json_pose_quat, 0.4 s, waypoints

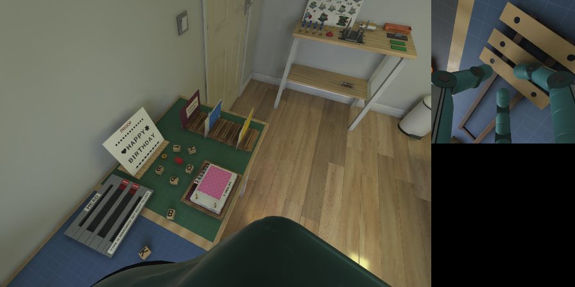R 419 489 33, -3 46 -89, 5 -88 -46, 32, tips 0 -24 152, 21 12 153, -21 12 153. Base. Head -52 52. Camera 77 -58 737, 39 -49 -78, -78 -62 0
{"arm": {"position": [0.419, 0.489, 0.033], "rotation": [0.239, -0.971, -0.029, 0.008], "gripper": 0.032, "thumb": [0.000, -0.024, 0.152], "index": [0.021, 0.012, 0.153], "middle": [-0.021, 0.012, 0.153]}, "base": [0.000, 0.000, 0.000], "head": [-0.900, 0.902]}

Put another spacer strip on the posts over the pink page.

{"arm": {"position": [0.407, 0.489, 0.029], "rotation": [0.240, -0.970, -0.028, 0.006], "thumb": [0.000, -0.025, 0.153], "index": [0.021, 0.013, 0.153]}}
